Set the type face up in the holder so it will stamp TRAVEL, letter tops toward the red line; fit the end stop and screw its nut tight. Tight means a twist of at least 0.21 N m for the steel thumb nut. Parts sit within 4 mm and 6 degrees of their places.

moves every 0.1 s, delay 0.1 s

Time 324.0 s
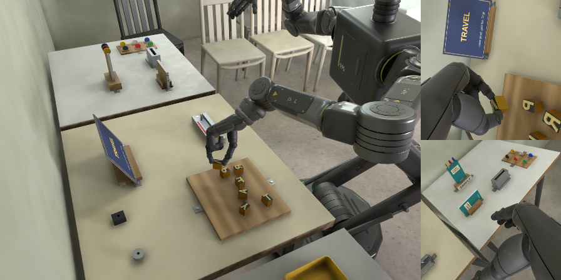C539 R530602571469566431423525559096t515488623i521606624m504606625r487607622l472604602e598629619 L505652418483587455594500466010t515471624i515436626m507455563r489457556l478458551e581593368

L500499518500520500500
L501499518500520500500
L501499518501520500500
L500499517501519500500
L499499517501520500500
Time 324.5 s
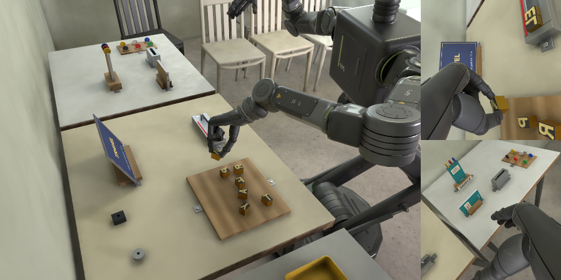C539 R530602571469566431423525559096t515488623i521606624m504606625r487607622l472604602e599629619 L504652427470588463578500437010t515471624i515436626m507455563r489457556l478458551e583593367

L500499517500520500500e499495502
L500499517500520500500e499492502
L500499518501520500500
L500499517501520500500
L499499516500520500500
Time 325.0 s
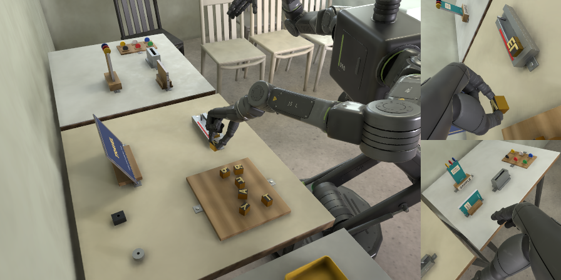C539 R530602571469566431423525559096t515488623i521606624m504606625r487607622l472604602e599629619 L503652437458588476551500414010t515471624i515436626m507455563r489457556l478458551e582590368

L499499517500520500500
L499499517501520500500
L500499517501520500500
L500499517500520501500
L499499517500520500500
